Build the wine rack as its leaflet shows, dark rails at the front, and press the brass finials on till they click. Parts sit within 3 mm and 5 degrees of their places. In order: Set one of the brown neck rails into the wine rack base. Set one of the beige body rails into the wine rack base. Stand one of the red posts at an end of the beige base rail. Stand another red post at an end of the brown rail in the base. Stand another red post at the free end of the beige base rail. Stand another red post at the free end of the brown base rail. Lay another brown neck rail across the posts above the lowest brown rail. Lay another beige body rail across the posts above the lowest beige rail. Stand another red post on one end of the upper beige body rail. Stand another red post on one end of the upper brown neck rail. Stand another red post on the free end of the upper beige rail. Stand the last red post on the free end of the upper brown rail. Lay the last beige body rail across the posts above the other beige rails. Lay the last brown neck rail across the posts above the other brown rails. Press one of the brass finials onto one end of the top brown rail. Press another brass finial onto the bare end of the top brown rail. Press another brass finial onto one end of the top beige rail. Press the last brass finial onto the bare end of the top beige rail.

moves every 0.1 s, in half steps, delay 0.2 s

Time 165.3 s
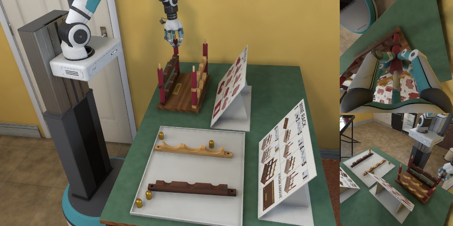C537 R497701690506600493598492481021t500482646i517494646m511515646r489515646l482494646e431576642

R496512500
R496512500
R498510498
R498506498
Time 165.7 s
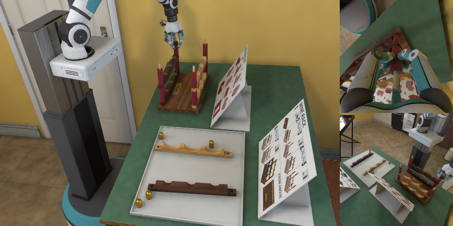C537 R497704690506600493598492481021t500482646i517494646m511515646r489515646l482494646e432578643

hold
Rt500520488i474508482m482476480r517477481l527509482
Rt500519489i475507483m483477481r516478482l526508483
Rt500515491i482505490m486481485r513481486l520506488
Rt500506498i493502497m491488493r508488493l508502496
Rt500480506i530490508m508512505r491512505l471490508
Rt500455507i569478500m526536507r474536507l434479502
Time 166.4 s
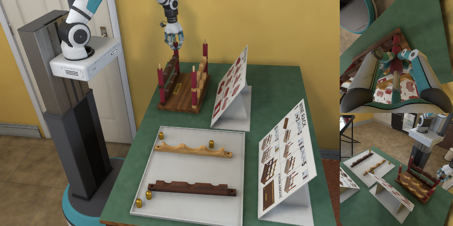C537 R498705690506600493598492481022t500481646i518494646m511515646r489515646l482494646e433579643

Rt500442502i589472482m539555501r465550503l417474487
Rt500454497l439481481
Rt500472494m518525494r483523495l468490484
Rt500486495i513496490m508512495r489515494l487496491
